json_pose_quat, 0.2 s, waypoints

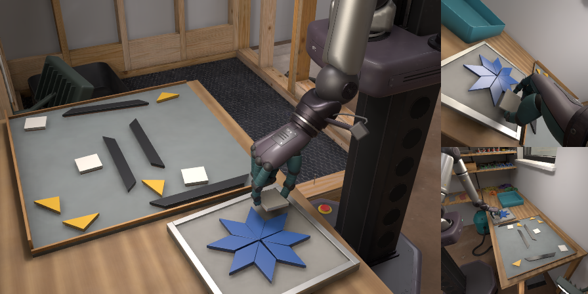R 419 250 55, 14 2 -99, 99 9 14, 30, tips 15 15 124, 15 75 126, 7 44 68, -10 41 60, -21 41 55. Base. Camera 794 858 650, -34 -75 -57, -91 41 0
{"arm": {"position": [0.419, 0.250, 0.055], "rotation": [0.047, 0.671, 0.738, 0.054], "gripper": 0.030, "thumb": [0.015, 0.015, 0.124], "index": [0.015, 0.075, 0.126], "middle": [0.007, 0.044, 0.068], "ring": [-0.010, 0.041, 0.060], "little": [-0.021, 0.041, 0.055]}, "base": [0.000, 0.000, 0.000]}

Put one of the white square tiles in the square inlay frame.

{"arm": {"position": [0.418, 0.251, 0.043], "rotation": [0.048, 0.670, 0.739, 0.058], "gripper": 0.015, "thumb": [0.016, 0.019, 0.124], "index": [0.016, 0.071, 0.124], "little": [-0.021, 0.040, 0.055]}}
